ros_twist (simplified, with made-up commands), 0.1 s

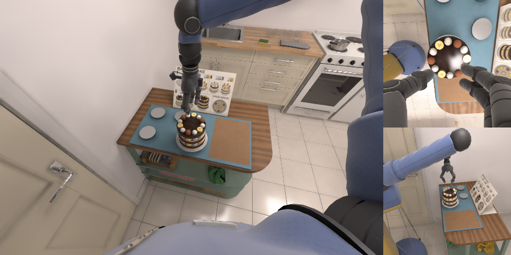R 645 -82 1154, 1 -1 -100, 88 -48 1, 50, tips 0 -37 177, 15 35 178, -15 36 178. Base. Head -8 51. Camera 132 -15 1637, 62 -8 -78, -14 -99 0

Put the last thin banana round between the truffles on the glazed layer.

twist: {linear: {x: -0.022, y: 0.010, z: 0.016}, angular: {x: 0.00, y: 0.00, z: 0.00}}
gripper: {position: 0.050}
thumb: {thumb_x: 0.000, thumb_y: 0.000, thumb_z: 0.000}
index: {index_x: 0.000, index_y: 0.000, index_z: 0.000}
middle: {middle_x: 0.000, middle_y: 0.000, middle_z: 0.000}
cmd_vel: {linear: {x: 0.000, y: 0.000}, angular: {z: 0.00}}
head: {pan: 0.00, tilt: 0.00}
